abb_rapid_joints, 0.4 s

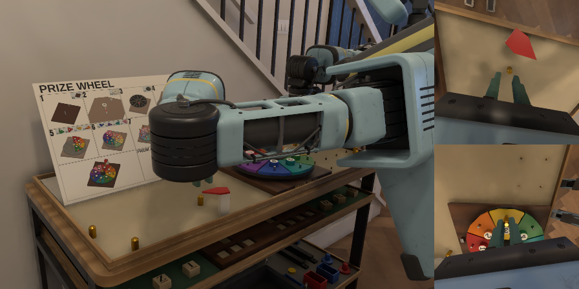R joints 128 18 -93 107 -83 87 -17, 432 -21 100, 0 -1 -100, -96 -27 0, 12. L joints 105 78 -73 127 89 -94 -132, 393 365 71, 0 0 -100, 0 100 0, 25. Torso joints 366. Base. Camera -234 851 408, 73 -61 -30, -64 -77 2
T_ROB_R: MoveAbsJ [127.9,17.9,-93.4,106.8,-83.0,87.3,-16.9], vmax, fine, tool0;
T_ROB_R: g_MoveTo 11.8;
T_ROB_L: MoveAbsJ [104.6,78.2,-72.8,126.5,89.0,-93.7,-132.4], vmax, fine, tool0;
T_ROB_L: g_MoveTo 25.2;
Set_torso [366.5];
Set_base [0.0,0.0,0.0];

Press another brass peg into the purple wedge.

T_ROB_R: g_MoveTo 0.2;
T_ROB_L: MoveAbsJ [103.7,79.5,-73.1,126.4,88.3,-92.6,-133.6], vmax, fine, tool0;
Set_base [0.0,-0.1,0.0];
